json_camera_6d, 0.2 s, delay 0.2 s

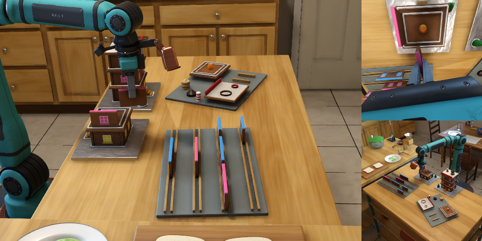R -145 -83 1448, 5 89 45, -11 -44 89, 8. Base. Camera 1597, -5 -89 -45
{"arm": {"position": [-0.145, -0.083, 1.448], "rotation": [-0.993, 0.094, -0.073, -0.107, -0.441, 0.891], "gripper": 0.008}, "base": [0.000, 0.000, 0.000]}

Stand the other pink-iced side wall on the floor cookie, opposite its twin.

{"arm": {"position": [-0.213, -0.095, 1.523], "rotation": [-0.996, 0.001, 0.089, 0.079, -0.452, 0.888], "gripper": 0.009}, "base": [0.000, 0.000, 0.000]}
